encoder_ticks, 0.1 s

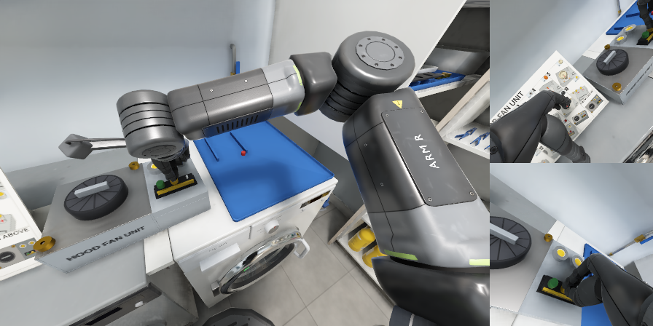R joints 126 14 -102 107 78 -78 95, 468 35 137, 1 1 -100, 100 2 1, 0, tips 14 40 124, 24 46 124, 6 48 124, -10 41 61, -21 40 55. L joints 125 100 -76 124 97 -92 20, 328 422 205, 0 0 -100, -100 9 0, 96, tips 15 12 123, 21 -106 124, 4 -106 125, -13 -107 122, -28 -104 102. Torso joints 204. Base. Head -20 35. Camera 137 -28 446, 69 -28 -67, -34 -94 5
3487,2206,893,3263,2933,1156,3124,0,14,40,124,24,46,124,6,48,124,-10,41,61,-21,40,55,3475,3186,1183,3456,3151,1001,2275,96,15,12,123,21,-106,124,4,-106,125,-13,-107,122,-28,-104,102,204,0,0,2048,1820,2446

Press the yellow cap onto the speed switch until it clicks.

3482,2206,887,3266,2929,1157,3126,0,15,48,122,22,43,123,6,46,123,-10,41,61,-21,40,55,3476,3183,1184,3453,3151,999,2275,96,15,12,123,21,-106,124,4,-106,125,-13,-107,122,-28,-104,102,203,0,0,2048,1820,2446
